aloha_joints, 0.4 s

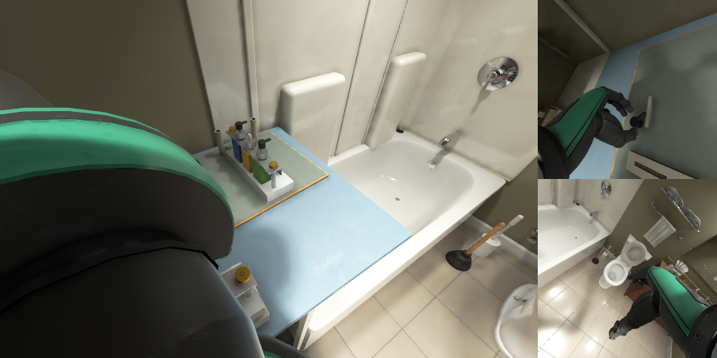R joints 97 72 -43 93 81 -107 16, 423 -421 512, 0 0 -100, 100 0 0, 96, tips 15 -12 123, 21 106 124, 4 106 125, -13 107 122, -28 104 102. L joints 27 130 -102 130 38 -48 161, -9 585 51, 0 -1 -100, 51 -86 0, 30, tips 15 -24 124, 24 -69 125, 6 -70 125, -10 -40 66, -22 -39 59. Torso joints 352. Base. Head 50 42. Camera 68 63 555, 46 57 -69, 76 -65 -3
[0.474, 2.271, -1.776, 2.272, 0.658, -0.830, 2.809, 0.32, 0.015, -0.024, 0.124, 0.024, -0.069, 0.125, 0.006, -0.070, 0.125, -0.010, -0.040, 0.066, -0.022, -0.039, 0.059, 1.693, 1.259, -0.743, 1.626, 1.418, -1.871, 0.276, 1.00, 0.015, -0.012, 0.123, 0.021, 0.106, 0.124, 0.004, 0.106, 0.125, -0.013, 0.107, 0.122, -0.028, 0.104, 0.102, 0.352, 0.000, 0.000, 0.000, 0.866, 0.735]

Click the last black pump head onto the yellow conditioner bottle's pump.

[0.573, 2.205, -1.863, 2.230, 0.596, -0.870, 2.825, 0.32, 0.015, -0.025, 0.124, 0.024, -0.069, 0.125, 0.006, -0.070, 0.125, -0.010, -0.040, 0.066, -0.022, -0.039, 0.059, 1.690, 1.260, -0.743, 1.626, 1.419, -1.868, 0.275, 1.00, 0.015, -0.012, 0.123, 0.021, 0.106, 0.124, 0.004, 0.106, 0.125, -0.013, 0.107, 0.122, -0.028, 0.104, 0.102, 0.353, 0.000, 0.000, 0.000, 0.864, 0.733]
